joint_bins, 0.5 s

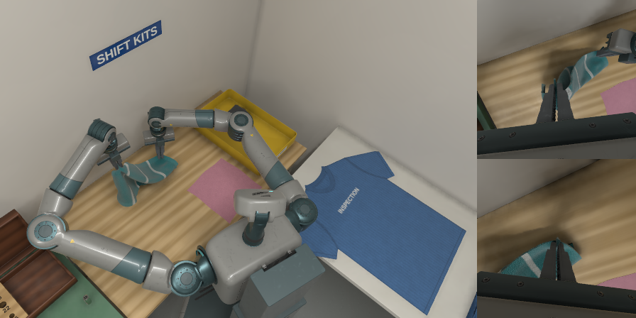R joints 99 3 -96 65 -80 88 -107, 695 49 863, 1 1 -100, -22 -98 -1, 4. L joints 114 49 -86 102 107 -97 64, 594 261 1046, 16 -12 -98, 12 -98 14, 5. Torso joints 549. Base. Camera -284 413 2253, 46 -39 -80, -52 -85 11

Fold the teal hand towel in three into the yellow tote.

151 137 135 159 154 132 221 0 136 138 127 119 132 118 111 0 128 128 128 128
